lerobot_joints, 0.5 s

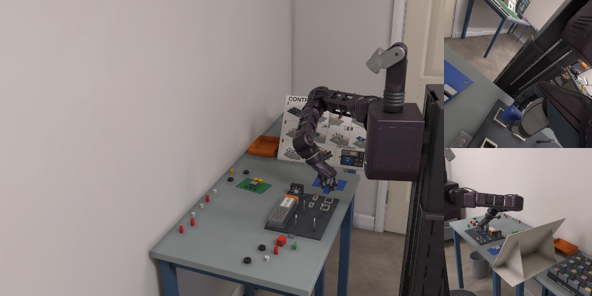R joints 86 52 -113 131 109 -70 -94, 244 -135 66, 1 0 -100, -95 30 -1, 18, tips 13 22 104, 20 53 106, 5 53 106, -9 35 47, -18 35 43. Torso joints 650. Base. Camera 268 1549 992, 20 -89 -41, -98 -20 -5
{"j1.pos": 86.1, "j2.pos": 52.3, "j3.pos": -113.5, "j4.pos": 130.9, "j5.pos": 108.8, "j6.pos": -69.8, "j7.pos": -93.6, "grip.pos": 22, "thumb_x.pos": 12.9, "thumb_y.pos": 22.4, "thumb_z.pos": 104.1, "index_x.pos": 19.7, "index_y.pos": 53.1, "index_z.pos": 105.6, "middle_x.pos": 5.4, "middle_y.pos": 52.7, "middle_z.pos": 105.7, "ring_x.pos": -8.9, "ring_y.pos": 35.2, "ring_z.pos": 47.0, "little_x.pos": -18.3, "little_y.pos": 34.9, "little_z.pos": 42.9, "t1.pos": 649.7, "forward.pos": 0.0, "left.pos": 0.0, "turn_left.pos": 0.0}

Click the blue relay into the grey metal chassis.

{"j1.pos": 83.5, "j2.pos": 49.9, "j3.pos": -115.4, "j4.pos": 130.4, "j5.pos": 105.4, "j6.pos": -68.7, "j7.pos": -94.8, "grip.pos": 4, "thumb_x.pos": 13.6, "thumb_y.pos": 31.3, "thumb_z.pos": 101.9, "index_x.pos": 19.1, "index_y.pos": 48.6, "index_z.pos": 104.4, "middle_x.pos": 5.0, "middle_y.pos": 47.5, "middle_z.pos": 104.0, "ring_x.pos": -9.0, "ring_y.pos": 35.4, "ring_z.pos": 46.8, "little_x.pos": -17.7, "little_y.pos": 34.0, "little_z.pos": 43.5, "t1.pos": 649.4, "forward.pos": 0.2, "left.pos": 0.2, "turn_left.pos": 0.0}
